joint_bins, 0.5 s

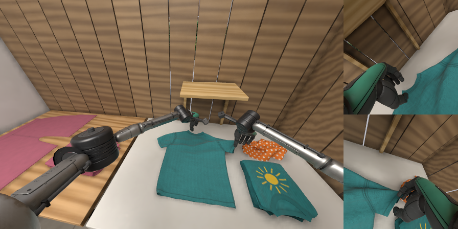R joints 66 42 -64 88 34 -85 76, 604 -252 892, -3 2 -100, 81 -59 -4, 27, tips 15 26 125, 21 67 126, 4 67 125, -12 68 122, -28 70 109. L joints 78 12 -79 58 45 -43 35, 693 -31 902, 20 -7 -98, -90 38 -21, 30, tips 15 -24 124, 21 -69 125, 4 -69 125, -12 -70 122, -28 -71 109. Torso joints 267. Base. Camera 136 14 1341, 83 13 -54, 15 -99 -2

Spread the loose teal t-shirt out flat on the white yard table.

129 129 127 128 130 129 127 85 128 128 128 128 139 129 128 128 128 128 128 128 128 128 128 128 130 128 131 127 127 129 79 128 128 128 128 128 128 128 128 128 128 128 128 128 128 128 128 128 128 128
